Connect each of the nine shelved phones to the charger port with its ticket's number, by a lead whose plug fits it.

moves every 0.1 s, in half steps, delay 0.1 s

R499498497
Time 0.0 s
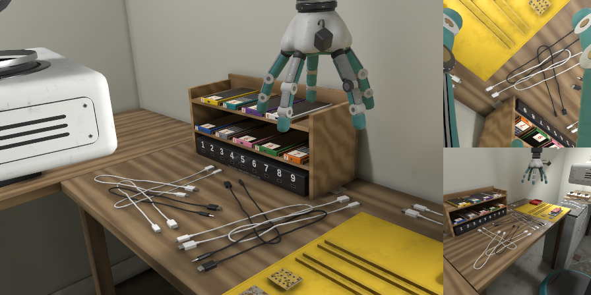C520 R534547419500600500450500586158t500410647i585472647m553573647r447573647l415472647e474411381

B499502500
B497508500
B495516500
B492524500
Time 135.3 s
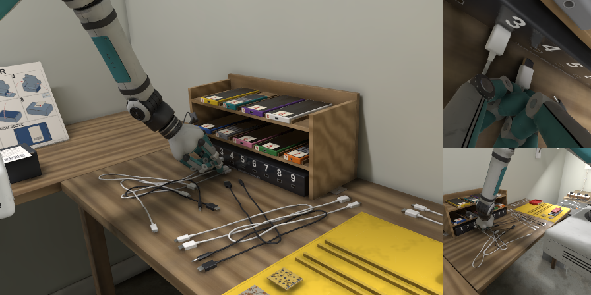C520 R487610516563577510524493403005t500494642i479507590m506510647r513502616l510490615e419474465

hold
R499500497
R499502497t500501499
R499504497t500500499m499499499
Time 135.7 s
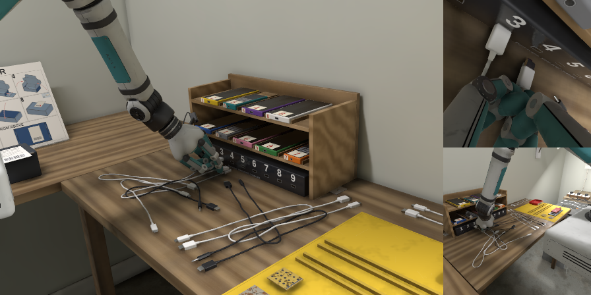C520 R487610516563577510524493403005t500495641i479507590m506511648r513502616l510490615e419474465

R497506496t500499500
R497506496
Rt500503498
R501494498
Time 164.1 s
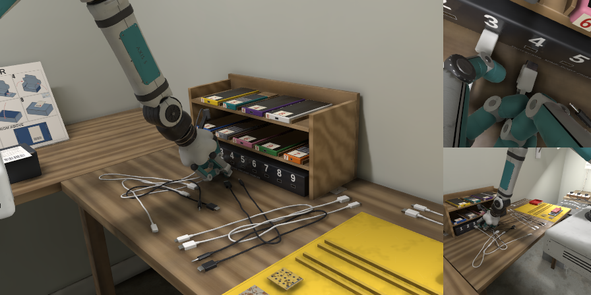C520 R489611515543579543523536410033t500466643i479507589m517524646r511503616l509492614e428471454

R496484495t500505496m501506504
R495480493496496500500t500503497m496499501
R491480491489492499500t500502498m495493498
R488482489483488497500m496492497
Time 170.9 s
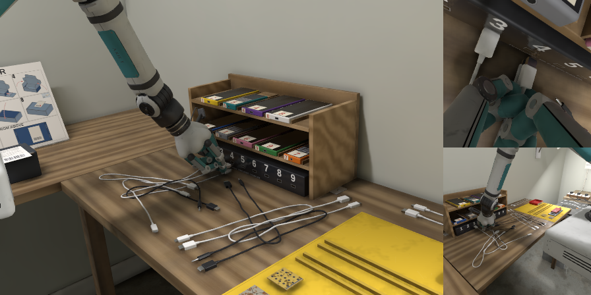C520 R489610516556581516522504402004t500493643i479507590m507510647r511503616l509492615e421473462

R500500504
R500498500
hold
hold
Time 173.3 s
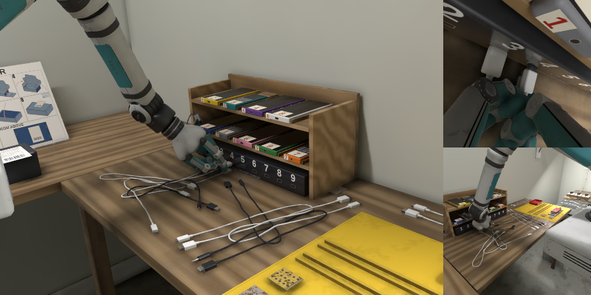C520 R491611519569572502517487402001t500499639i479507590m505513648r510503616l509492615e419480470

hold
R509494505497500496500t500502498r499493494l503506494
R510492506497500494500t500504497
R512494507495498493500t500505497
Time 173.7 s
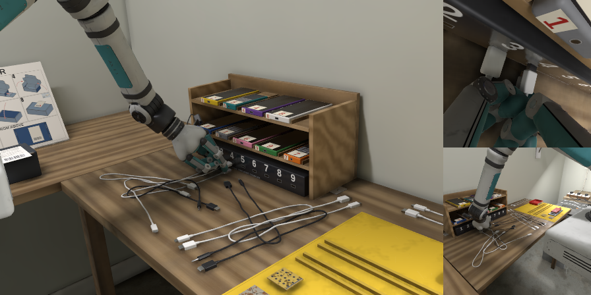C520 R491611519570572502517486402001t500499638i479507590m505513647r510503616l509492615e419480470

R512496507494498494500l503506494
R514498508494500494500
R513500510494500494500t500504500r499493494
R515500511
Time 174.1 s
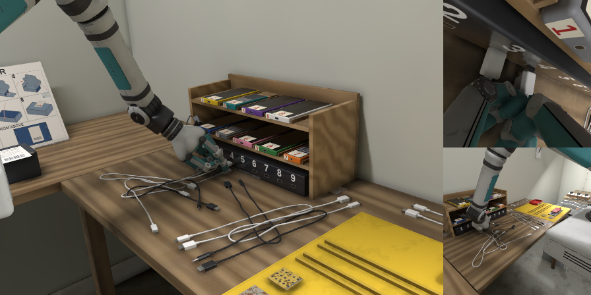C520 R491611519573568498516480403001t500501636i479507589m504514647r510504616l509493614e418483473

R515500511499498497500
R516498511
R518496512t500497501r499493494l503506493
Rt500493503
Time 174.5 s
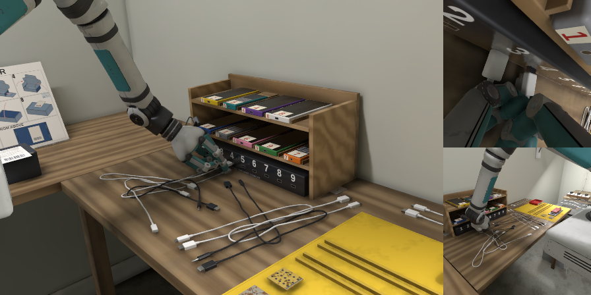C520 R491611520574568497516478404004t500502636i479508589m504515648r510505616l509494614e418483473

R519498511t500493503
Rt500493502
R516498511
hold
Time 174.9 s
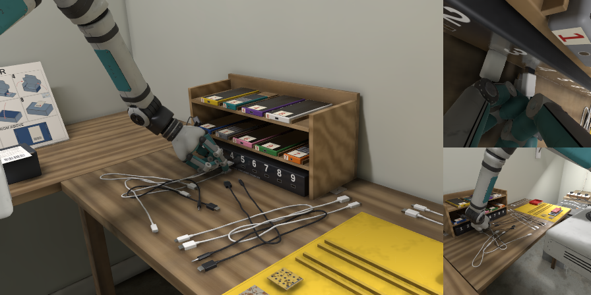C520 R492611519574567497516478404002t500502633i479508589m503514647r510505616l509493614e418483473

hold
hold
R514500512
R514502512t500498505r499493494
R514506512t500500505
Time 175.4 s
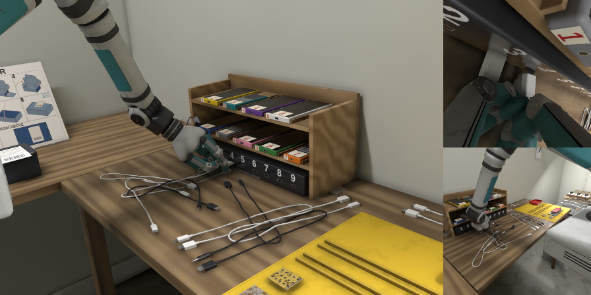C520 R492611519574567498517479404002t500502633i479508589m502514647r510505616l509493614e418483473

R514510512t500501504
R514512512t500499505r499493494
R512514511t500496506l502504495
Rt500492508r499493495
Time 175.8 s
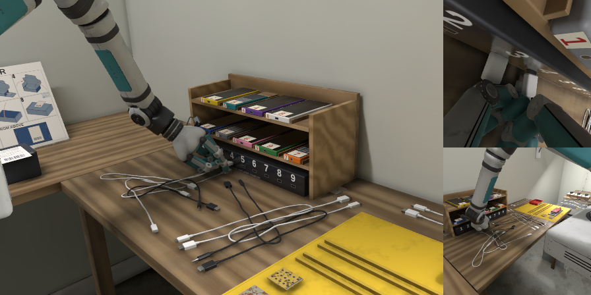C520 R492611520573568498517479404004t500503635i479508588m503515648r510507616l509495614e418483473

R512512511
R512510511
hold
R513510510
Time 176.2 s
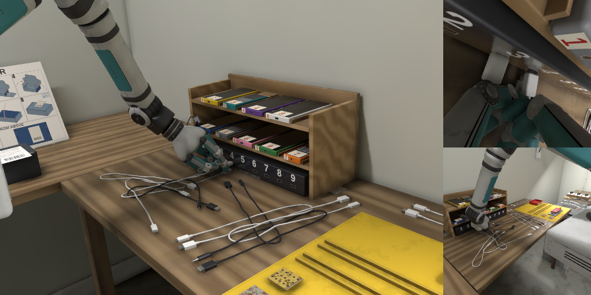C520 R492611520573568498517480404004t500503637i479508588m503515648r510507616l510496614e419483473

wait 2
R513508510501500498500
R513508510504500500500
R513506510508500502500
R513504510510500506500t500489507
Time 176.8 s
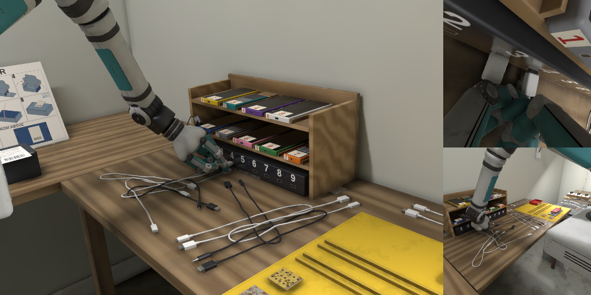C520 R491611520572570500517483403003t500502637i479508588m503514648r510507616l509495614e419483472

R513502510511500509500t500486508
R515500511513500510500t500486508r499493495
R514500512512498507500t500485509l502504495
R514500512509500505500t500484510r499493495
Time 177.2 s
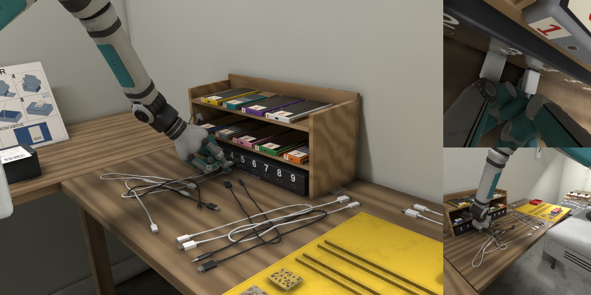C520 R491611520566574507518493402001t500499640i479508588m506512647r510506616l509494614e420480469

R514500512t500483510
R514498512
Rr499493494
R514500512t500486507
R514502512t500489505
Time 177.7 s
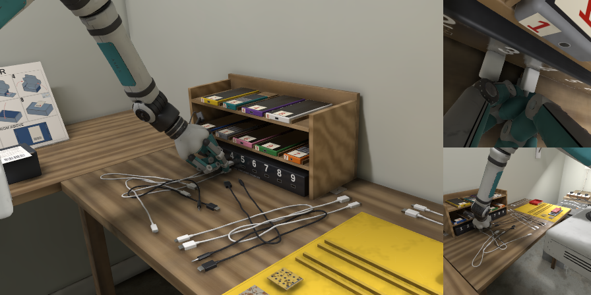C520 R491611520566575508518495402001t500497642i479508588m506511647r510505616l509494614e420479468

R514504512t500491504
Rt500492502
Rt500493502
hold
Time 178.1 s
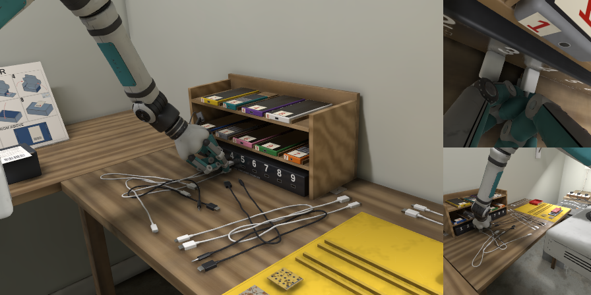C520 R492611520566575508518495402001t500498641i479508588m506511647r510505616l509494614e421479468

R513502514
hold
R511502513
hold
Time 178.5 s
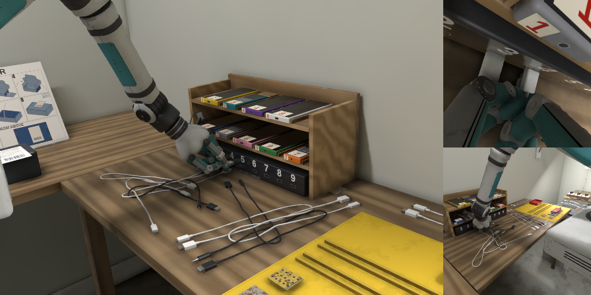C520 R492611520566575508518495402001t500498640i479508588m506511647r510505616l509494614e421479468

hold
R507500508t500501502m501498500r499496497
R503498504t500502501
R499496497
R495496493
R495496493t500496501
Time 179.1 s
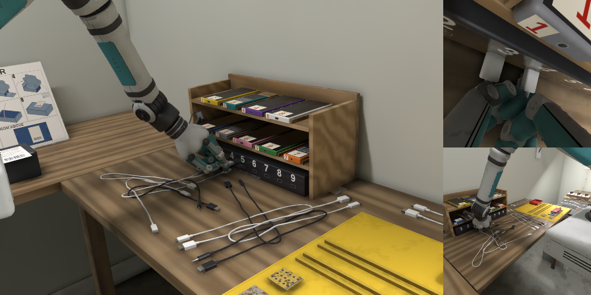C520 R491611520566575508518495402001t500499641i479508589m506512648r509505616l508494615e420478468

Rt500496501
hold
Rt500499500
hold
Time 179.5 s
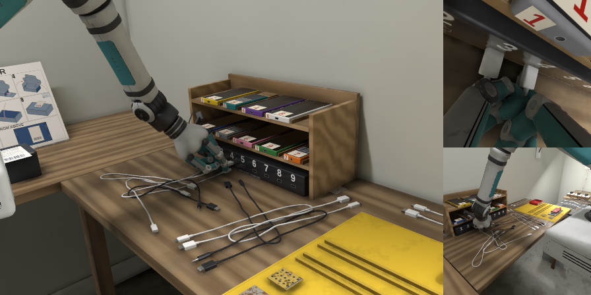C520 R491611519566575508518495402002t500495642i479507589m507510647r509505616l508494615e420478468

Rt500501499
Rt500496501m502502500
hold
hold
Rt500496501m501502500
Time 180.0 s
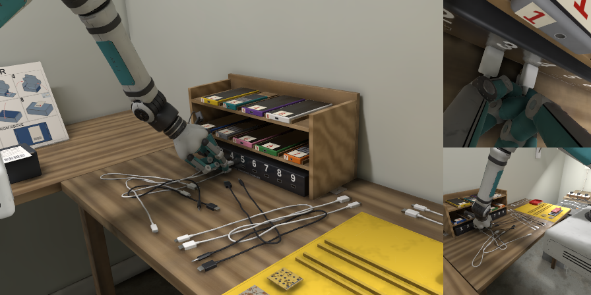C520 R491611519566575508518495402005t500494642i479507589m509512647r509505616l508494615e420478468

Rt500496501m501502500
Rm501502500
Rt500496501m502502500
hold
Rm502502500
Rt500496501
Rm501502500
Rm501502500
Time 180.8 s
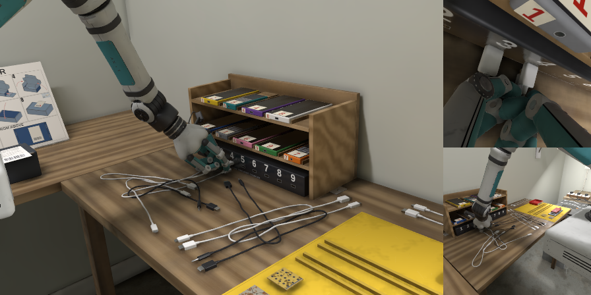C520 R491611519566575508518495402009t500493640i479507589m512516647r509505616l508494615e420478468

Rt500496501m501502500
R500496500502498501500t500483503m504505500r498485489
R497492496504494505500t500483502m504505500
R496486495506490510500t500483502r498485488
R496482495510486515500t500483501r499486487
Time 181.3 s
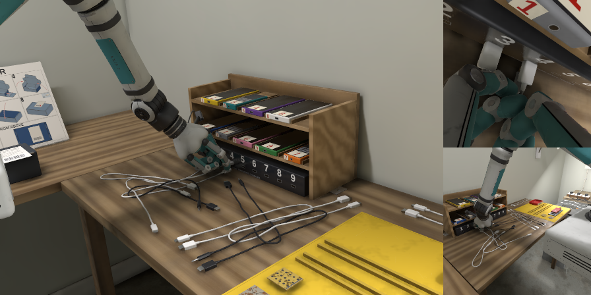C520 R490610518563577512521498402018t500483639i479507589m515520647r509502617l508491615e420476466

R492480489511482517500t500483499r500487486
R492478486511482517500t500490499r500487485
R492482489507484516500t500499502r500487485
R494486490504486514500t500505503
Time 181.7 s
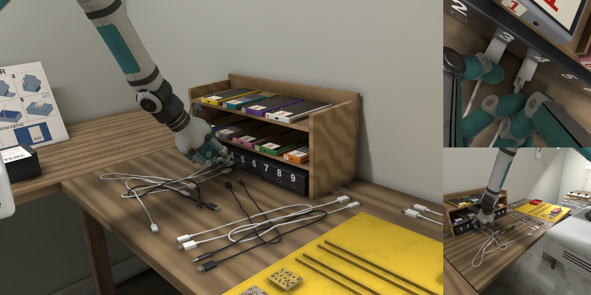C520 R489606517551582525533508406031t500466639i479507590m516521647r509501617l508490615e421470459

R497490494504492509500t500504503r500487485
Rt500501503
Rt500498503
hold
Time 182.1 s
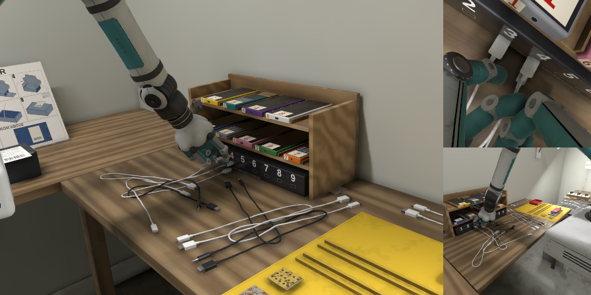C520 R488605517545584529537512408028t500469644i479507590m516521647r509501617l508490615e422467455

Rt500498502
R495494493499500502500t500498501
R489486487495500504500
R484482484494500506500
R481482485494500506500
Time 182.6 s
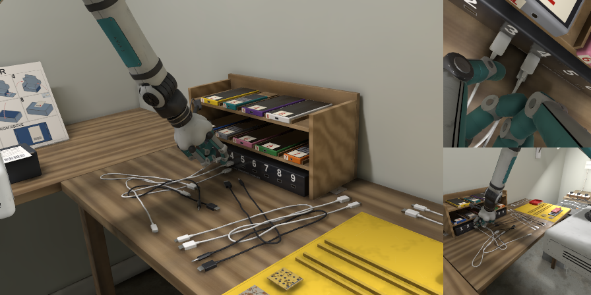C520 R487604516544586527537511408030t500467646i479507590m516521647r509501617l508490615e421466454

R482482483494500506500
R480480482493502508500
R478480481494502510500
R479480484495500509500
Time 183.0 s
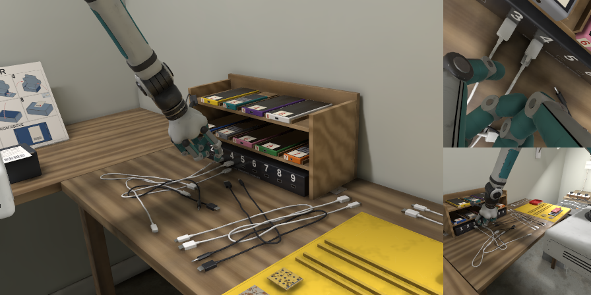C520 R483600512540589523536508407030t500466646i479507590m516521647r509501617l508490615e418462451

R488484489
R497488496503500499500
R501490498508500498500
R501490498510498499500
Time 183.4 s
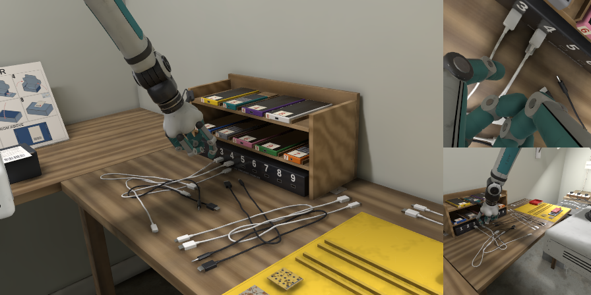C520 R480596511537590523535509407030t500466646i479507590m516521647r509501617l508490615e416459448

R501490498510498499500
R501490498510500499500
R501490498511500501500
R503488499511498501500
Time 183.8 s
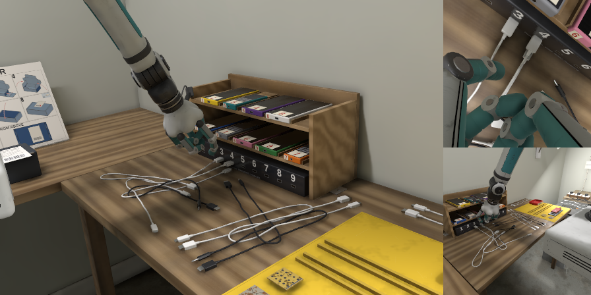C520 R481595511538588529536515408030t500466646i479507590m516521647r509501617l508490615e416458447

R503488499511498501500
R501488498511500501500
R501488498511500501500
R503484499509498500500
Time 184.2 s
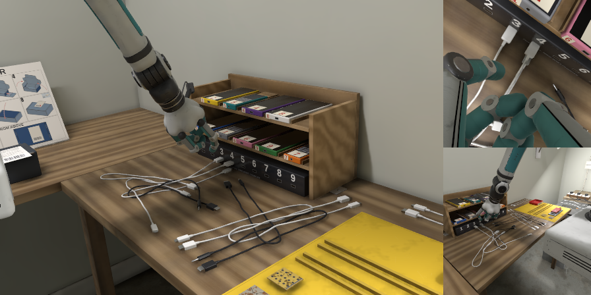C520 R481592511536586536537523410030t500466646i479507590m516521647r509501617l508490615e416457444

R504480500509498500500
R504480500512500500500
R504480500512500500500
R504482500511498501500
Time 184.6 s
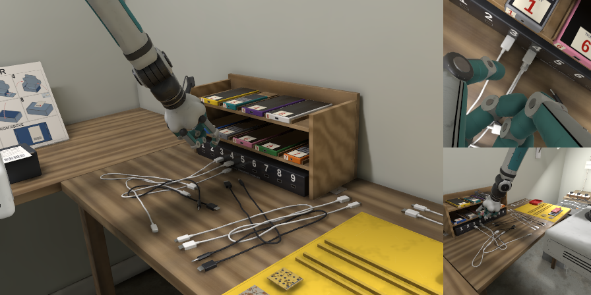C520 R482588512536583544537531412030t500466646i479507590m516521647r509501617l508490615e416455441

R504482500511498501500
R504480500512498502500
R503478502511498504500
R504480500509498505500
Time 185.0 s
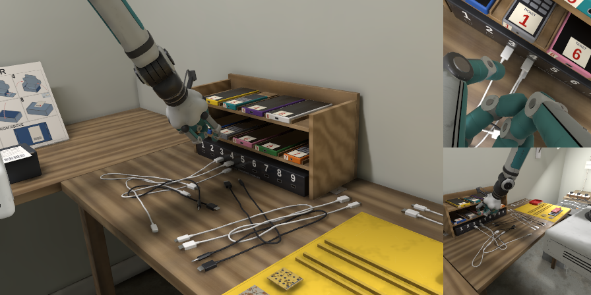C520 R483585513534580550538537415030t500466646i479507590m516521647r509501617l508490615e416454439

R504480500509498505500
R504480500510498508500
R503480502507496508500
R504480500504496509500
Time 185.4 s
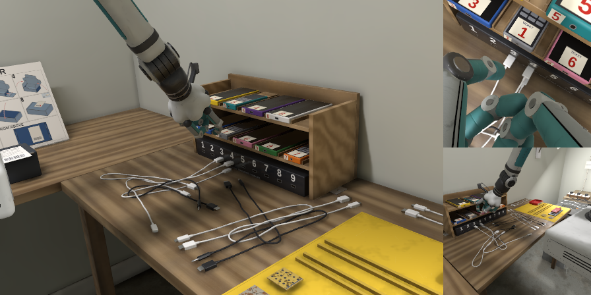C520 R484581514530577556537545419030t500466646i479507590m516521647r509501617l508490615e416453437

R506478501503496511500
R506478501501496510500
R504480500500496509500
R503480502497496510500
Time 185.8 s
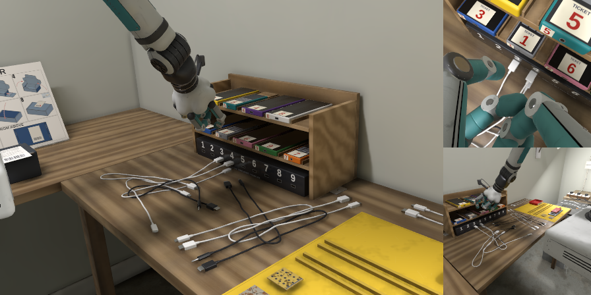C520 R485577515522578558536549421030t500466646i479507590m516521647r509501617l508490615e417453435

R503480502494496510500
R503480502493496508500
R503480502492496507500
R503482502487496507500
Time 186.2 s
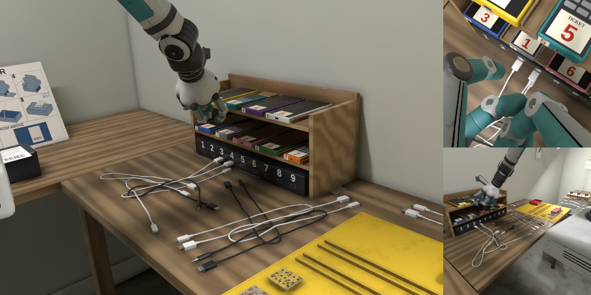C520 R486573515515582556535548420030t500466646i479507590m516521647r509501617l508490615e417453434

R502484501484496505500
R502488501483498502500
R503488499481500501500
R503488499479502500500
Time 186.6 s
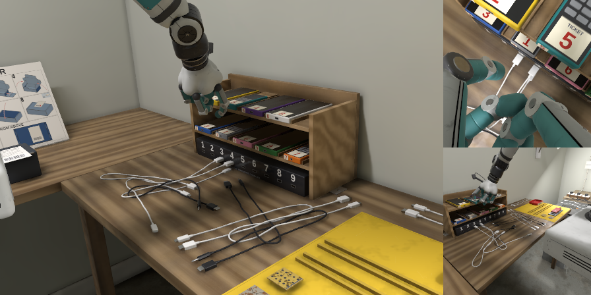C520 R486570516511588547536540416030t500466646i479507590m516521647r509501617l508490614e416453436

R502488501479502497500
R500488500478502495500
R499488502477504492500
R499488502478506490500
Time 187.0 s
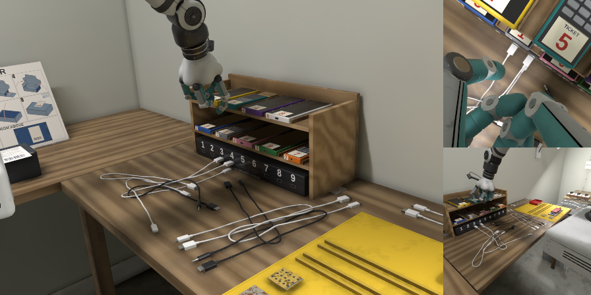C520 R487567516514595529535523409030t500466646i479507590m516521647r509500617l508490614e415454439

R502488501483504490500
R503490499487502490500
R501494498
hold
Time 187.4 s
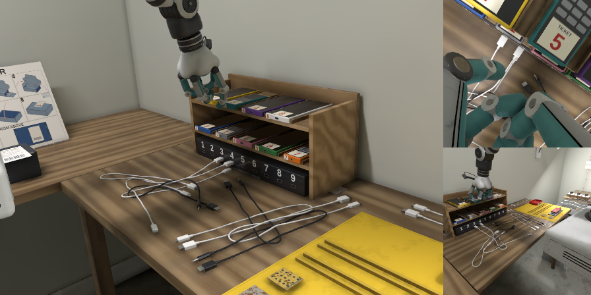C520 R488566517521596517534509406030t500466646i479507590m516521647r509500617l508490614e414454442

hold
R491500491507502504500t500500495i515495534m509512497r492499500l479501523
R485502485514504508500t500503488i569478562m507510493r474524516l411482534
R483502481520506509500t500503488i631458536m504505490r476523514l380473511
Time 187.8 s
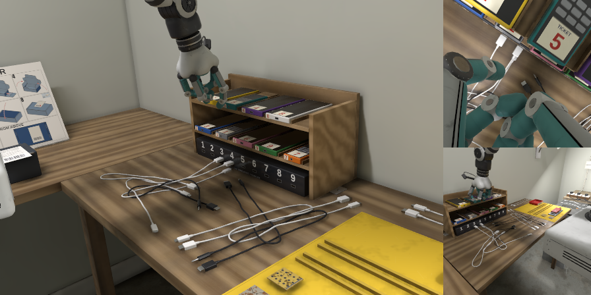C520 R486566516520596520533513406031t500467643i481506603m519526645r504504623l502491624e413453440

R483502481526510510500t500502492i625461511m498497489l398475490
R478504478527512508500t500501497m496495492
R472504473527514506500
R466506470522514505500t500499499l496499496
